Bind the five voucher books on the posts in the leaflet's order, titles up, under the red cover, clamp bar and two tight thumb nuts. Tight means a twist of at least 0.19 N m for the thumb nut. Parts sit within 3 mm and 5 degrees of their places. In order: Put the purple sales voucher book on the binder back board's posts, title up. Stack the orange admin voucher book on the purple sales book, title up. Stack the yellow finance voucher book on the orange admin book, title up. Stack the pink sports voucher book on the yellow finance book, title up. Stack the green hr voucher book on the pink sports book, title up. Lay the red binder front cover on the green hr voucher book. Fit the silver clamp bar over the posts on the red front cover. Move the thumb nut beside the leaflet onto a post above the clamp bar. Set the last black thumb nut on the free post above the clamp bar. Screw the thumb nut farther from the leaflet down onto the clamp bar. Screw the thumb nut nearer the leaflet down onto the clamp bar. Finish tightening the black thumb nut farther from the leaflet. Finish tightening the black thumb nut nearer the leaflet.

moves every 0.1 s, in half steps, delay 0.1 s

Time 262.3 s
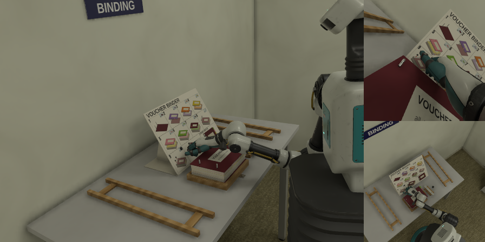C520 R505661557466593516414463535000t565595580i522563594m505565599r488561594l470555581e614654521

R498496500
R496496499
R496498501
R496496501
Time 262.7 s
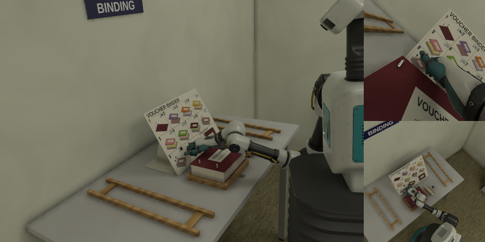C520 R505661557466593516414463535000t565595580i522563594m505565599r488561594l470555581e614654521

R498496501
R498496501
hold
hold
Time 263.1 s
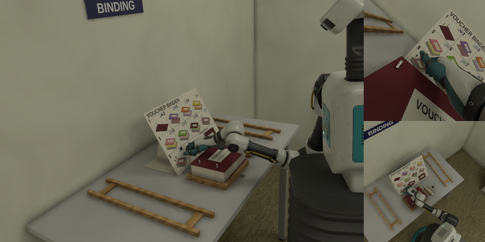C520 R504661558466593516414463535000t565595580i522563594m505565599r488561594l470555581e613654522

hold
R500494498
R500484498e502488500
R500468498501500502500e502474500
R501454496e502460499
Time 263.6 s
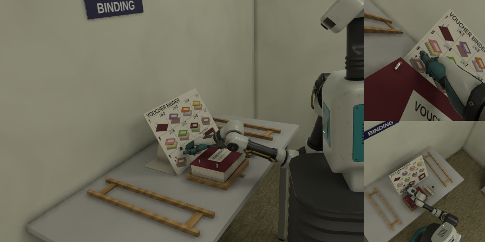C520 R504660558466593516414463535000t565595580i522563594m505565599r488561594l470555581e613653522

R503448497e500454500
R500442498e497450503
R500448498e500452502
R500454498e500454500
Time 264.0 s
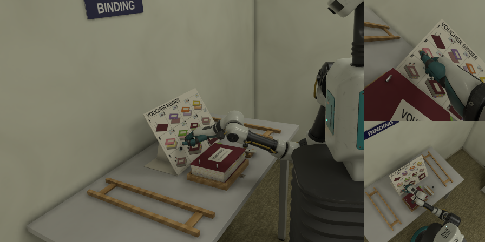C520 R504649558465592516415462535000t565595580i522563594m505565599r488561594l470555581e612645521

R500458498e502456500
R500458498e502456500
R500458498e502456500
R502458499e502454500
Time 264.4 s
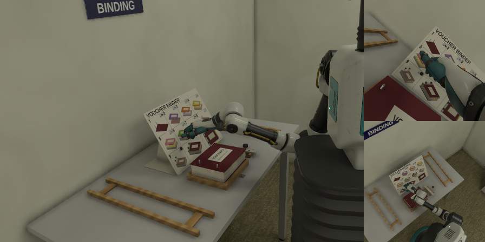C520 R504640558465592516415462535000t565595580i522563594m505565599r488561594l470555581e612635521

R500454498e502454500
R501456496e502454500
R501458496e502454500
R500458498e502454500
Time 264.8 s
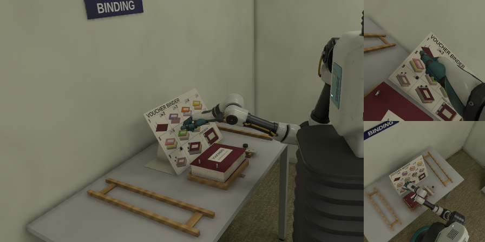C520 R504632558465592516415462535000t565595580i522563594m505565599r488561594l470555581e612626520

R500458498e501454502
R500468498e504456499
R501482496e504468499
hold
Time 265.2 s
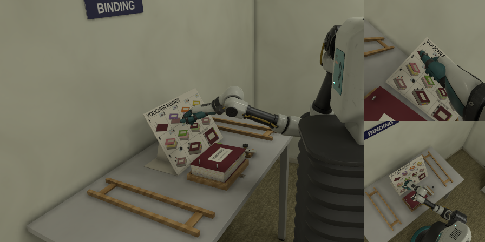C520 R504624558466592516415462535000t565595580i522563594m505565599r488561594l470555581e612617519

hold
R500498498500500498500
hold
R500492498500500500500
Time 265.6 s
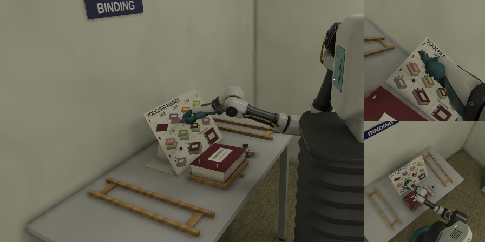C520 R504625558466593516414463535000t565595580i522564594m505565599r488561594l470555581e613616519

hold
Rt506493505i500501508m500499499r500499500
R500496498t512468521i498511523m500494495r500495496l501499499
Rt498437538i495530529m500484486r501487489l503493495
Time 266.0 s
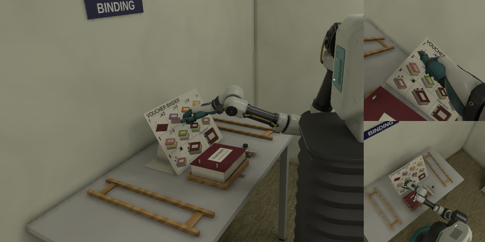C520 R504624558466593516414462535000t568591583i522564600m505565598r488560594l470555581e613616519

Rt463415539i494538519m501481481r502482480l505489489
Rt445428524i495525506m501484484r502486478l509487485
Rt453455506i498512498m501493489r501493486l507492487
Rt475477497r500499494l504496491
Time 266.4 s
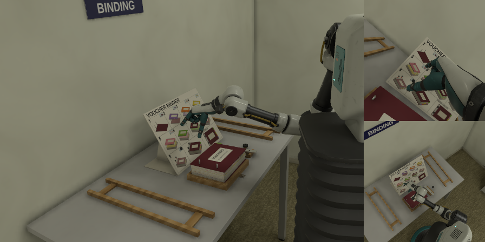C520 R504624558466593516414462535055t532503627i516603625m506544579r490542571l477541568e613616519

Rt490490497r500499496l502500495
Rl501500497
Rm500500499r500499499
Rr500499499
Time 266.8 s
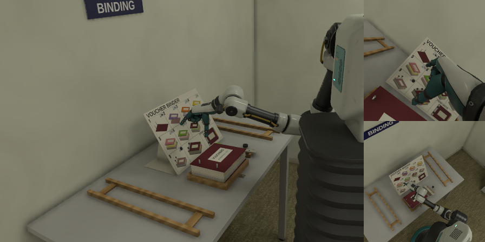C520 R504624558466593516414462535071t516488623i516606624m506543575r490540566l479539560e613616519

Rt499508501i499492502
R505500503502494499500t499516501i499482502
R514504510505488497500t500515501
R525510516509478496500t500512500i500489500
R532514522511472496500t500513500i500490500
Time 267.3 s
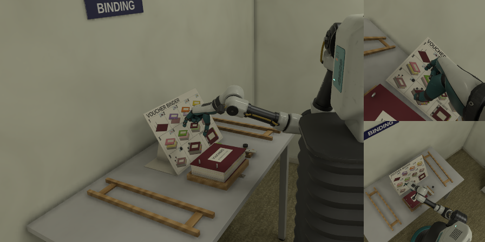C520 R505625559466593516413463531049t515502624i515590626m506543574r490540566l479539560e615615522

R535518525514468495500t500514500i500489500
R537518525514466493500t500501500i500494500
R536516523514466493500t501510499i501491499m500500499l500500499
R535516525514466495500t500501500i500496500m500501500l500500499
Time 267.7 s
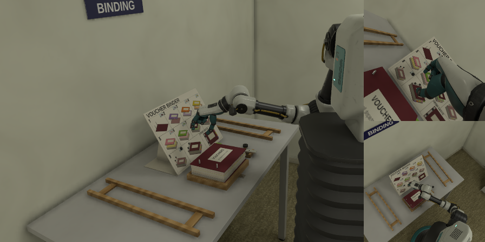C520 R512629565466593517407465508031t515515625i515579626m506543574r490540566l479539560e626609536

R535518525514466495500t500503500i500498500l500499500
R535518525514466493500t500509499i501490499m500500499l501500500
R535518525514466493500t500501500i500501500m500500501
R535518525514466495500i500502500m500500501
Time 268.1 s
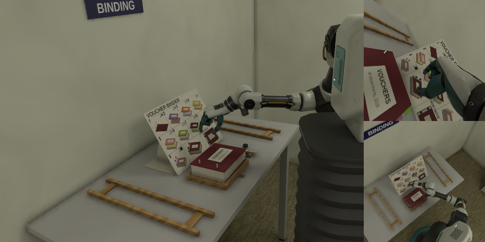C520 R519633570466592519407469481024t515520624i515573625m506544574r490540566l479539559e636599550

R535518525514466495500m500500501
R537518527514466493500
R535518527514466493500
R535516525514466493500
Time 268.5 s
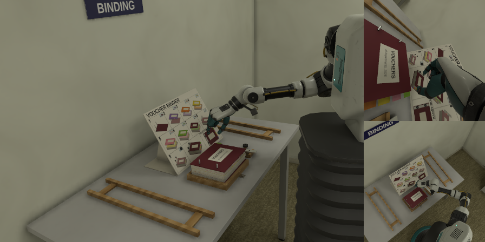C520 R527638576465592520413476457025t515519624i515575625m506544574r490540566l479539559e641586561

R536518523514466493500
R535518525512466493500
R535516525512466493500
R535516525514466493500
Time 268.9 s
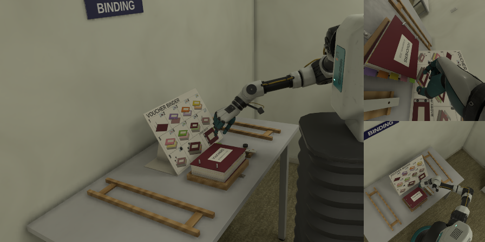C520 R534642582464591520425485435025t515519624i515575625m506544574r490540566l479539559e640576567

R536518523514466493500
R533516524514466493500
R526512519512472495500
R520508511507480498500
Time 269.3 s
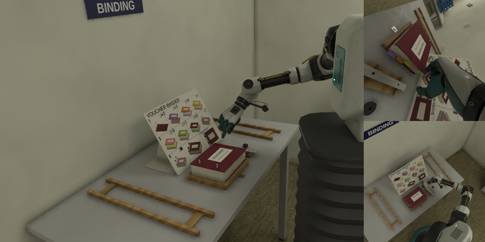C520 R541646587463591521443496418025t515519624i515575625m506544574r490540566l479539559e639573569

R511504505504488499500
R504498501502496499500
hold
R500496498
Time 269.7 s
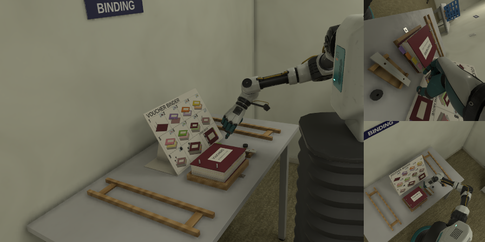C520 R544648589462590520451499413025t515519624i515575625m506544574r490540566l479539559e638574569

hold
B497501500
B486503500
B472506500
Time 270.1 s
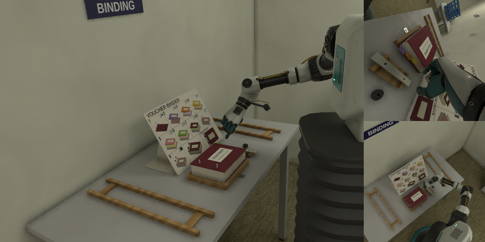C520 R545648589463591520451499413025t515519624i515575625m506544574r490540566l479539559e638574569

B466508500
B470507500
B483504500
hold
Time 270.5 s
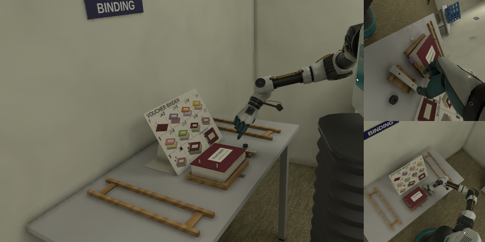C520 R559647583462590521451500413025t515519624i515575625m506544574r490540566l479539559e650573564

hold
hold
hold
hold
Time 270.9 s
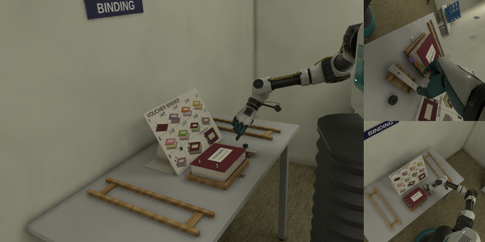C520 R555649584463591520451499413025t515519624i515575625m506544574r490540566l479539559e650575562

hold
hold
hold
hold
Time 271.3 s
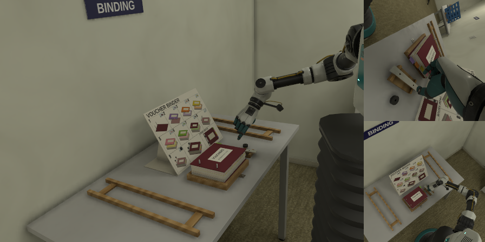C520 R557648583463591520451499413025t515519624i515575625m506544574r490540566l479539559e650573563

hold
R499506498t500503500i500498500
R500516498t500508499i500494499m500500498r500501499l500500499
R500536500t500503500i500498500m500500499r500501500l500500501
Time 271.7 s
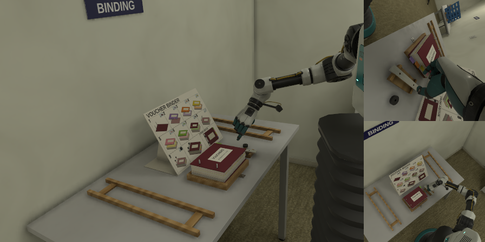C520 R557649584463591520451499413023t515520624i515574625m506544574r490540566l479539559e650574563

R500550500t500506499i500495499m500500499r500500499l500500499
R499552498t500501500i500499500m500500501r500500501l500500501
R498542500t500498500i499500500
R500532500502500499500
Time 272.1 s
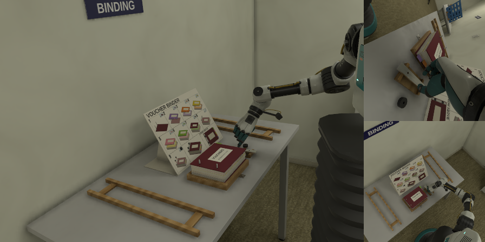C520 R557659584463591520451499413016t515526624i515570625m506543573r490540565l479539559e647584558

R500526498
R500520498
R501516496
R500508498
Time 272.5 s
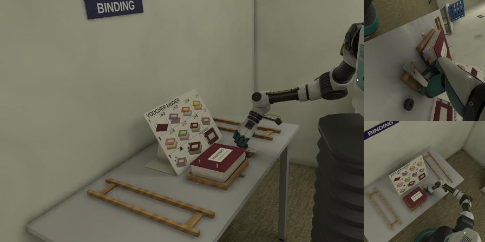C520 R557665584463591521451500413020t515522624i515571625m506543574r490540566l479539560e644589554

hold
hold
Rt500504500i500496500
hold
Ri500496500
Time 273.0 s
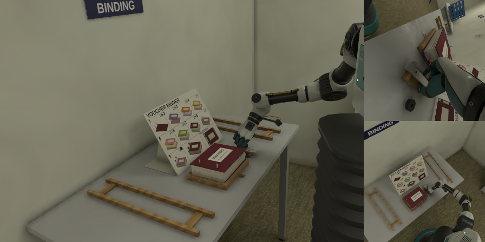C520 R557666584463591521451500413017t515524624i515570625m506543574r490540566l479539560e643590553

Rt500503500i500496500
Ri500496500
Rt500503500i500496500
Rt500503500i501496500
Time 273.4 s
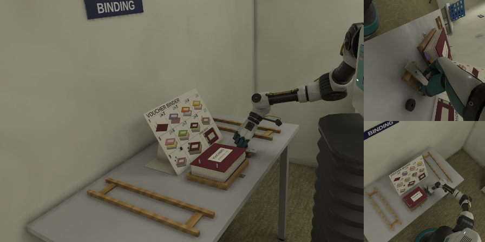C520 R557666584463591521451500413012t515528624i515565625m506543574r490540566l479539560e643590553

Rt500503500i501496500
Rt500499500i500499500
Rt500503499i500496498r500500499l500500499
Rt501508498i501491497m500500497r500500497l501500497
Rt501511497i501490497
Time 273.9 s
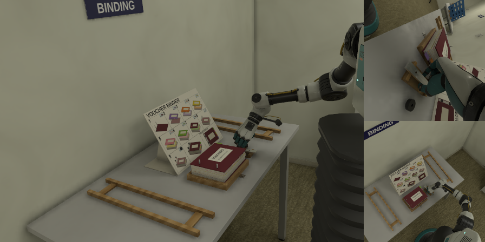C520 R557666584463591521451500413010t515528624i515562625m506544574r490540566l478539559e643590553

Rm500500497r500500497l501501497
Rm500500497r500500497l501500497
Rm500500497l500500498
Rm500500497r500500497l500500498
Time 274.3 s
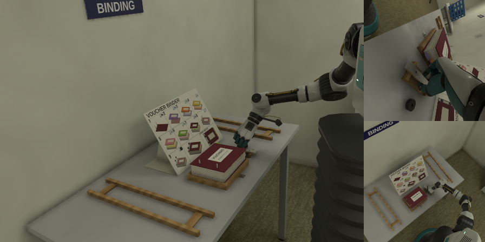C520 R557666584463591521451500413008t516530624i515562625m506544570r490540561l479540555e643590553

Rm500500497l500500498
Rm500500497r500501497l500501498
R500490498
R500480498m500500497r500501498l500501498
R500462498
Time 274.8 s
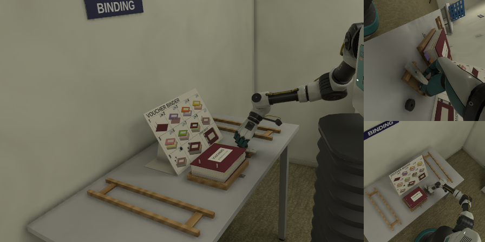C520 R557665584463591521451500413008t516530624i515562625m507544565r490541558l478541553e643590554

R499444498
R497426495m500501499r500501499l500501499
R494410490
R480418471
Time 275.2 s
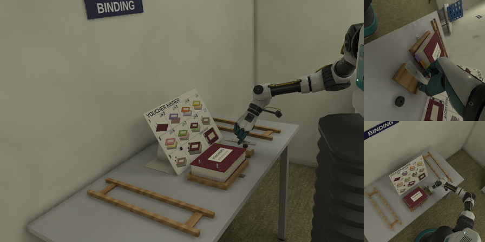C520 R556653584463591521451500413009t516530624i515562625m507545563r490542556l478541551e648582559

R458442443500502500500r499502499
R440468422498504500500
R434484414
R433492412500504502500
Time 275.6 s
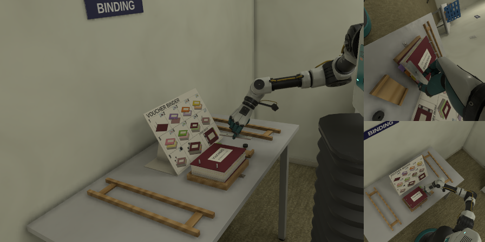C520 R548643572464591521450500414009t516530624i515562625m507545563r490543556l478542551e649578561

R435496412
R433494410500504500500
R433494410500504500500
R433494410
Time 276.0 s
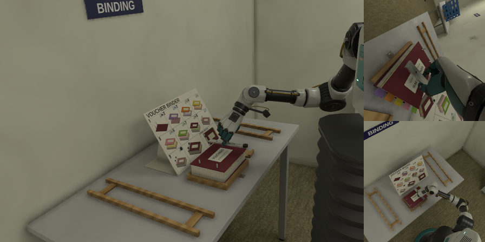C520 R534643554464591522447500415009t516530624i515562625m507545563r490543556l478542551e639598546

R435496412502504500500
R436494415
R443494421500504500500
R454494435
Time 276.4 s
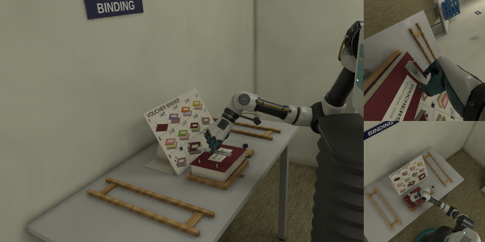C520 R521642537465591523445500416009t516530624i515562625m507545563r490543556l478542551e624611526

R469496456
R483496475
hold
hold
